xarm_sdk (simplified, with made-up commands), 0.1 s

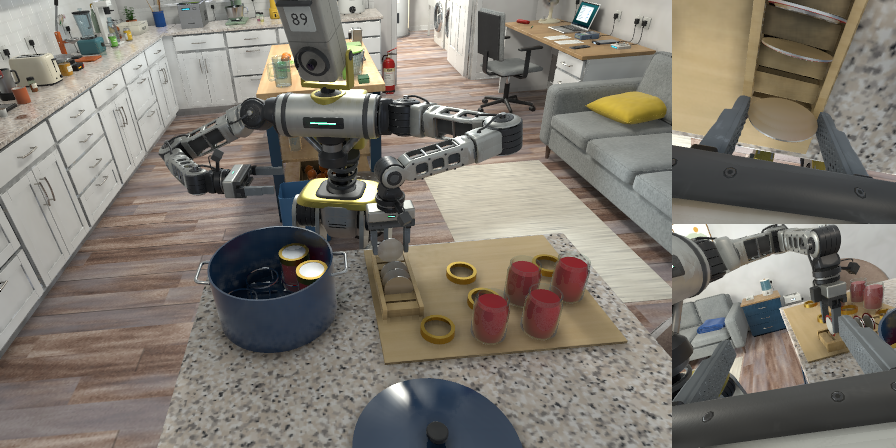R 298 -90 1129, -15 99 0, 99 15 1, 103. L 362 224 990, 0 0 -100, 30 -95 0, 66. Base. Camera 1315 364 1664, -82 -24 -53, -24 97 -7
right.set_servo_cartesian([297.6, -90.4, 1129.2, 73.6, -89.2, -155.1])
right.set_gripper_position(800)
left.set_servo_cartesian([361.6, 224.0, 989.7, -179.9, -0.2, 17.5])
left.set_gripper_position(509)
base.move(0.0, 0.0, 0.0)

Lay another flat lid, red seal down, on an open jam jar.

left.set_servo_cartesian([367.5, 225.6, 986.7, -179.9, -0.2, 17.5])
left.set_gripper_position(480)
